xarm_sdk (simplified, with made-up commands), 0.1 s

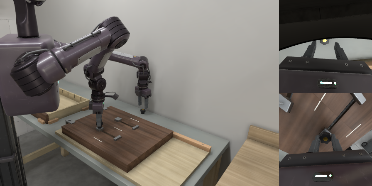R 318 72 84, 1 0 -100, -27 -96 0, 32. L 644 287 46, 5 2 -100, 33 -94 0, 52. Base. Camera 147 -933 630, 34 87 -35, 94 -35 3
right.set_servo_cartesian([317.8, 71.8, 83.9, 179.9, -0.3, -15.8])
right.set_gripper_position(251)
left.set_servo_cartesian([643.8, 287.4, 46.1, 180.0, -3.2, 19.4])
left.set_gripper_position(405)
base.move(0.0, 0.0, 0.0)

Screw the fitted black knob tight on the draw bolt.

right.set_servo_cartesian([317.9, 71.6, 83.4, 179.8, -0.3, -44.3])
right.set_gripper_position(182)
left.set_servo_cartesian([644.0, 287.1, 45.9, 180.0, -3.1, 19.4])
base.move(0.1, -0.1, 0.0)
